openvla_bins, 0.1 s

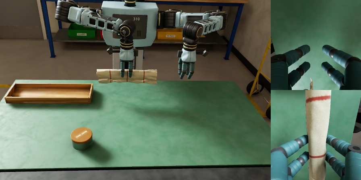R -45 -85 1162, -4 83 56, -6 -56 83, 24, tips 19 -18 131, 19 23 132, -19 21 132, -19 -19 132. L 239 -77 1148, -4 83 55, 4 56 -83, 21, tips 19 19 131, 19 -18 131, -19 -19 131, -19 19 131. Base. Camera 706, 4 -83 -56

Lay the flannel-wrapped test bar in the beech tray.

112 127 131 128 128 128 21 128 128 128 128 128 128 128 128 128 128 128 128 128 128 128 128 128 128 47 128 128 128 128 128 128 128 128 128 128 128 128 128 128 128
